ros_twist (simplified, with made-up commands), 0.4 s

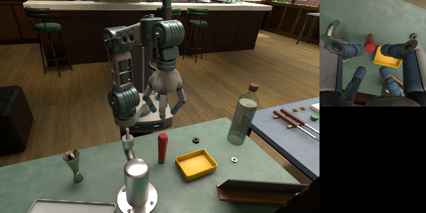R 430 72 1173, -1 1 -100, 29 96 1, 49, tips 0 -34 157, 33 0 157, 0 34 157, -33 0 157. Base. Camera 987 -54 1556, -82 16 -55, 17 98 4

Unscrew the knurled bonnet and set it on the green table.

twist: {linear: {x: 0.092, y: -0.211, z: 0.066}, angular: {x: 0.00, y: 0.00, z: -0.70}}
gripper: {position: 0.048}
thumb: {thumb_x: 0.000, thumb_y: 0.000, thumb_z: 0.000}
index: {index_x: 0.000, index_y: 0.000, index_z: 0.000}
middle: {middle_x: 0.000, middle_y: 0.000, middle_z: 0.000}
ring: {ring_x: 0.000, ring_y: 0.000, ring_z: 0.000}
cmd_vel: {linear: {x: 0.000, y: 0.000}, angular: {z: 0.000}}
